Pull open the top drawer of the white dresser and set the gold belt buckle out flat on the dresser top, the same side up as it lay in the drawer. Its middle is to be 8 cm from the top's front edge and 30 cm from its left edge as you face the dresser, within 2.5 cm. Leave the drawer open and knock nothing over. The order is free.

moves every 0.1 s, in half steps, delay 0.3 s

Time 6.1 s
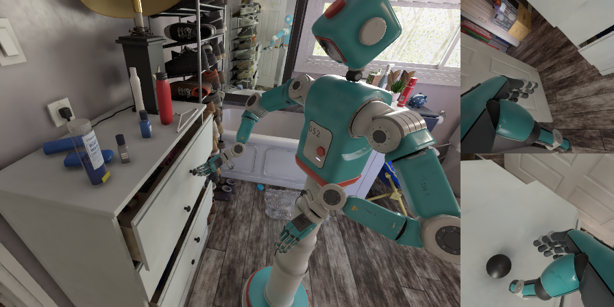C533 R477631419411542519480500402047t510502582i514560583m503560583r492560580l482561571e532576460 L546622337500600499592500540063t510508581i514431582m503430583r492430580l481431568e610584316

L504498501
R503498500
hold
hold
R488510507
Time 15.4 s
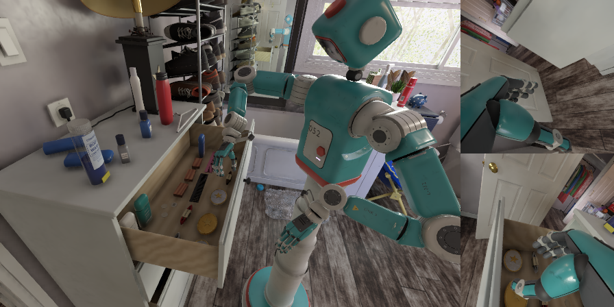C533 R503601380524588460428489432042t510504582i514556582m503557583r492557580l481559572e517550454 L547622336500600499592500540063t510508581i514431582m503430583r492430580l481431568e610583316

R472508504513528477500e488494478
R472508504515526478500e489500476
R472512501515528478500e488502472
R470516497513530480500e486506465
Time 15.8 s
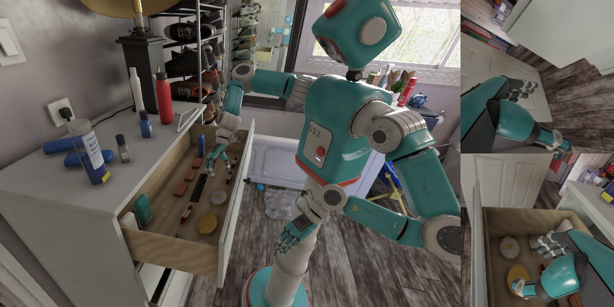C533 R498603381531587462416506446042t510504582i514556582m503557583r492557580l481559572e515548450 L547622336500600499592500540063t510508581i514431582m503430583r492430580l481431568e610583316

R467522494514532485500
R467528488512534490500
R467534486512536493500t500506500i500494500m500495500r500495500l500496500
R468534484511538494500
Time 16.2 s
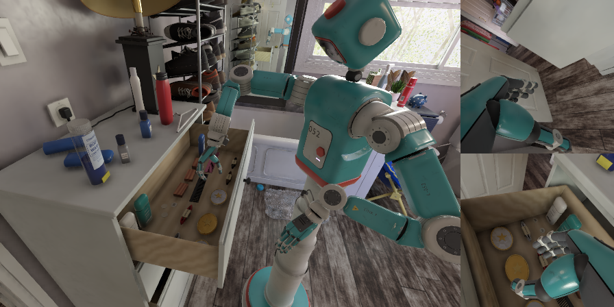C533 R490606381537586464409526468042t510504582i514556582m503557583r492557580l481559572e513548445 L547622336500600499592500540063t510508581i514431582m503430583r492430580l481431568e610583316

R470532485513538495500t500506500m500495500r500495500l500496500
R473526485515536495500t500502500r500495500l500496500
R478520485517534494500t501507500i500497500l500496500
R484514488517534494500t500501500i500498500m500498500l500499500
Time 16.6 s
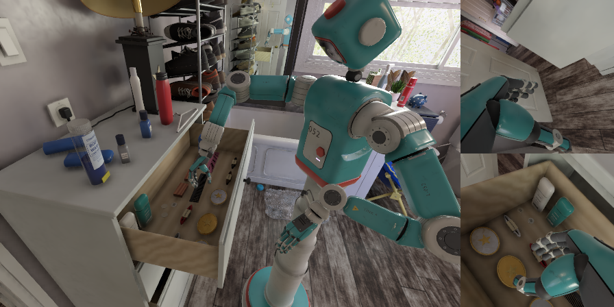C533 R482614378533587462406534496033t510509582i514551582m503553583r492553580l482555572e510551435 L547622336500600499592500540063t510508581i514431582m503430583r492430580l481431568e610583316

R490506490518532495500t501507499i500497500m500498500l500499500
R494500492518526495500t500499500i500500501m500498500
R498498493515522495500t500508499i500496500m500498500
R500496497513518498500t499498501i500501500m500499500
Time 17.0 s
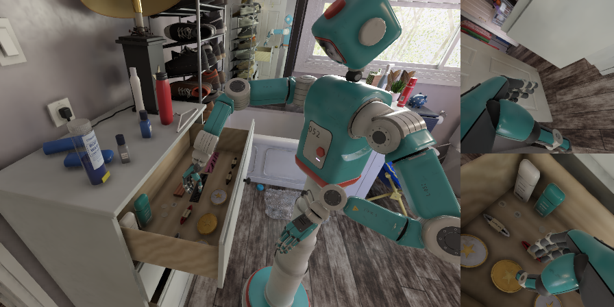C533 R477618375528590466410537524026t510513582i514549582m503550583r492549580l481552572e509554425 L547622336500600499592500540063t510508581i514431582m503430583r492430580l481431568e610583316

R503494500508512500500
hold
R503498503t500498500
R503500503500500500500
